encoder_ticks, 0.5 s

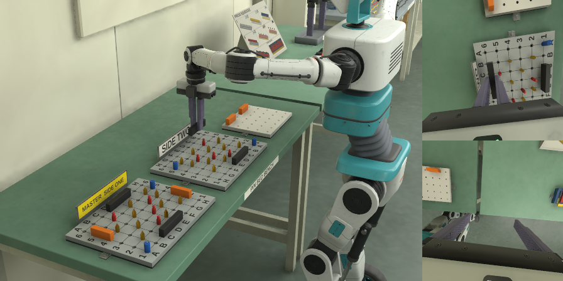R joints -17 109 43 102 114 -109 26, 360 -423 278, 0 0 -100, 0 -100 0, 128. L joints 102 47 -108 86 -81 81 -50, 520 292 70, 0 -1 -100, -100 -5 0, 15. Torso joints 372. Base. Camera -422 1834 856, 45 -79 -42, -87 -50 -1
1849,3289,2536,3208,3347,812,2344,128,3211,2585,817,3026,1130,2974,1477,15,372,0,0,2048

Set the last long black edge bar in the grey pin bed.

1850,3290,2537,3207,3347,811,2344,128,3196,2645,810,2946,1121,2975,1341,0,372,0,0,2048
